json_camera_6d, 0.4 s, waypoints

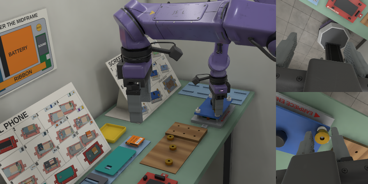R 324 72 1494, 7 90 43, 7 43 -90, 36. L 7 35 878, 7 90 43, 21 -43 88, 94. Base. Camera 803, -7 -90 -43
{"right": {"position": [0.324, 0.072, 1.494], "rotation": [0.995, -0.092, 0.033, 0.069, 0.425, -0.903], "gripper": 0.036}, "left": {"position": [0.007, 0.035, 0.878], "rotation": [-0.974, -0.027, 0.223, 0.213, -0.434, 0.876], "gripper": 0.094}, "base": [0.000, 0.000, 0.000]}

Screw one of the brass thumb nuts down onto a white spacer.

{"right": {"position": [0.324, 0.072, 1.494], "rotation": [0.564, -0.389, 0.729, 0.823, 0.189, -0.536], "gripper": 0.036}, "left": {"position": [0.007, 0.035, 0.878], "rotation": [-0.974, -0.028, 0.223, 0.213, -0.434, 0.876], "gripper": 0.094}, "base": [0.000, 0.000, 0.000]}
